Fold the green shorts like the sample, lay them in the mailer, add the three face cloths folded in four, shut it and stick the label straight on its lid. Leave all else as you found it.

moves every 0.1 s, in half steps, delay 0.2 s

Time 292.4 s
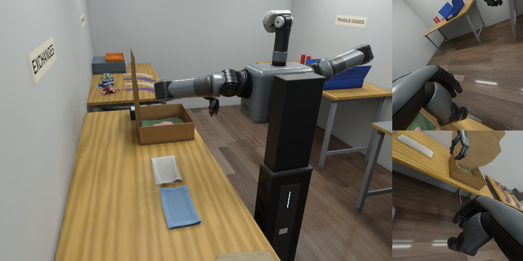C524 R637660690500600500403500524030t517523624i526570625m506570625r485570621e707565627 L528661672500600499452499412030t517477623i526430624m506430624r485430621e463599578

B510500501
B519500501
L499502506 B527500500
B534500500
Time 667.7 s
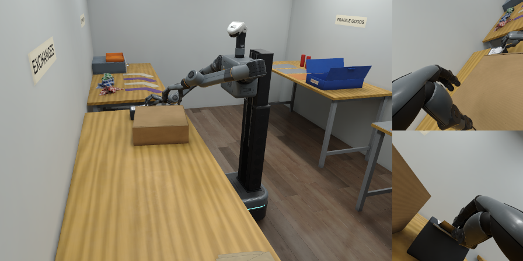C524 R406691792422559478444419484000t517541622i524552623m506553624r487552621e516648861 L463645684476597510591526467070t517496624i527410625m506410625r484410621e576585632

R494482499500500498500
R494484499502500496500
R494482499
R494482499m500490494r500499500
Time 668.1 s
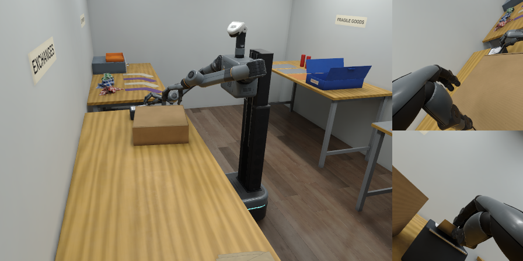C524 R404688792423560479442420483000t517542621i524553624m506553624r487548619e516647862 L463645684476597510591526467070t517496624i527410625m506410625r484410621e576585632

R494482499500500498500
R494482499
hold
R500496500
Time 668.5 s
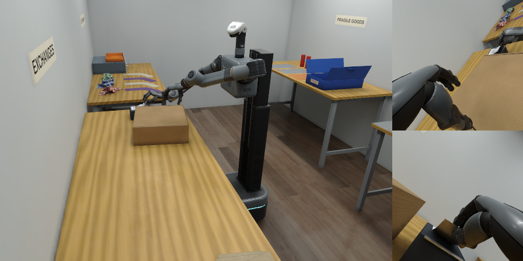C524 R403684792424561479441421483000t517542621i524553624m506553624r487547619e515646862 L463645684476597510591526467070t517496624i527410625m506410625r484410621e576585632

hold
hold
R502484500e499488506
R502468500t505524489m500489494r500499500e499480510
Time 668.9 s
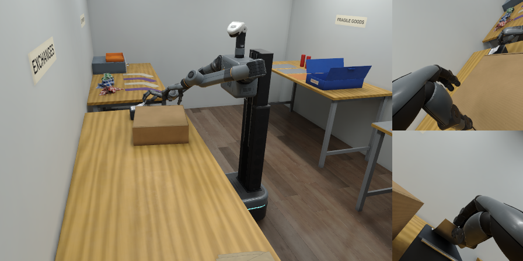C524 R403684792424561479441421483000t517542621i524553624m506553624r487547619e515645862 L463645684476597510591526467070t517496624i527410625m506410625r484410621e576585632

R502462502
R504462502
R504462500
R504462500
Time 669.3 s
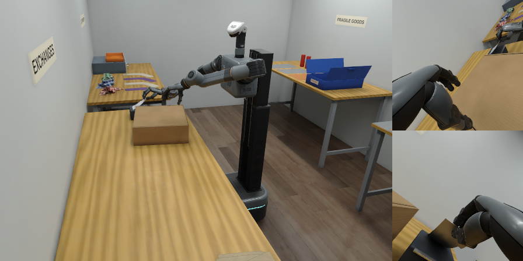C524 R404676792424561479441421483000t517542622i524553624m506553624r488546619e515641864 L463645684476597510591526467070t517496624i527410625m506410625r484410621e576584632

R510460497500502500500
R516456495
R519454492500502500500e501468514
R519454492m500488493
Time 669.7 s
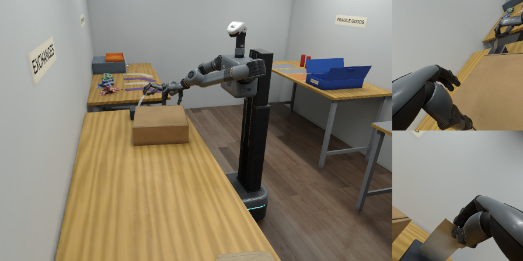C524 R406667791424562479441421484000t517543622i524553624m506553624r488546619e516637867 L463645684476597510591526467070t517496624i527410625m506410625r484410621e576584632

R519456490
R519458490500502500500
R512474495
hold
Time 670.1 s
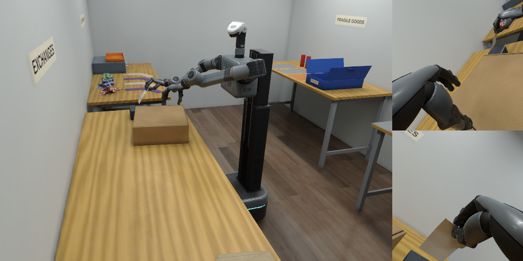C524 R410657789424562480440421484000t517543622i524553624m506553624r488546619e517630870 L463645684476597510591526467070t517496624i527410625m506410625r484410621e576584632

hold
hold
R500500500
R502498498 L500500498500502500500t500498500i500503500m500503500r500502500
R508494483500500502500 L491502493498512498500t500493500i499509500m500508500r501508500
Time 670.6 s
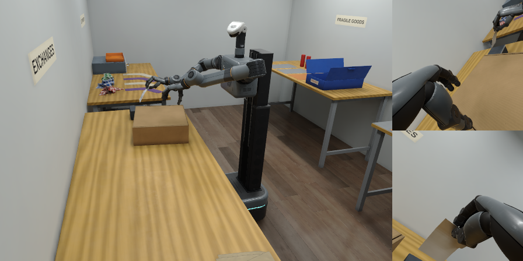C524 R410656789424562480440421484000t517543622i524553624m506553624r488546619e517630870 L463645684476597510591526467070t517496624i527410625m506410625r484410621e576584632

R515488468500502504500t505523489i499483491m500488492 L481504488498522496500t500489500i499512500m500512500r501511500
R516486460498502504500 L472504484498528498500t500489500i499512500m500512500r501511500
R516486460e485512487 L472506482498528498500t500490500i499512500m500512500r501512500
R518488460498502502500e483512486 L474504484498528496500t500491500i499512500m500512500r501512500
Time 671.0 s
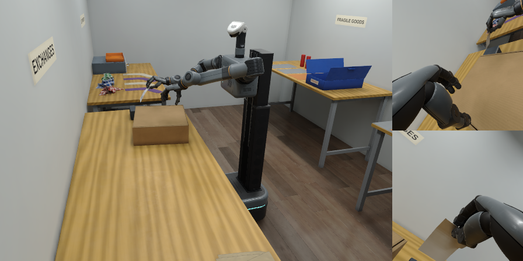C524 R413654783422560481442420485000t517543622i524553624m506553624r488546619e515633868 L460646681479597511585524454048t517486624i526422625m506422625r485421621e571582633

R519486462498502504500 L477504488498528496500t500491500i499512500m500512500r501513500
R518486460500502504500 L479504488498528498500t500490500i499505500m500505500r501506500
R518486460500502504500 L477504486496528498500i500502500m500502500r500505499
R518486460498500504500 L474504484496528496500t500492498i499506499m500504499
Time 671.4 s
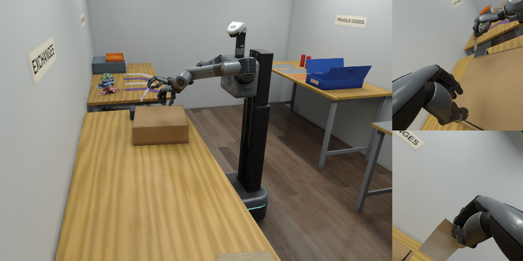C524 R417651775421558482443419486000t517543622i524553624m506553624r488546619e512636865 L454647678484598514574521437023t517475624i525436625m506435625r486435621e563584634

R518488460498502504500 L475506486498526496500t500499500i500502500m500503500
R524496452498502504500e481530468 L480512498498524498500t500498500i500502500m500501500r500501500
R529504441499502506500e478538460 L483518510496522498500t501489497i500505498m500503499
R530508437501502506500e480544454 L483520514496520498500t500499500i500499500m500501500
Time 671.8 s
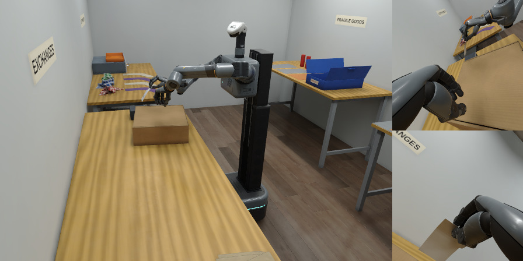C524 R421649765419555482446417488000t517543622i524553624m506553624r488546619e508642859 L449649676489598514561518423016t517470624i525439625m506438625r486437621e553588635

R530510437500502504500e481544450 L481520514496518498500
R530510437498502504500e483540447 L481520512496518498500t499505501
R530510437499502506500t504522489m500487492e485538445 L483520512496518498500m500499500
R532508435499502506500e487536443 L483520512496520498500
